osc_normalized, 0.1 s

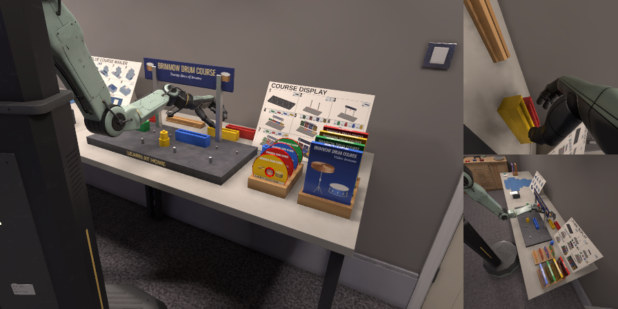R 626 -411 69, -12 -72 -69, 84 -44 31, 55, tips 19 19 149, 31 93 150, 8 93 149, -14 48 80. Base. Camera -652 -425 485, 91 -4 -41, -2 -100 4

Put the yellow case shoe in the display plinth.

[-0.001, 0.000, -0.049, 0.000, 0.000, 0.000, 0.17, 0.000, 0.013, 0.000, 0.000, -0.012, 0.000, 0.000, -0.013, 0.000, 0.000, 0.000, 0.000, 0.000, 0.000, 0.000]
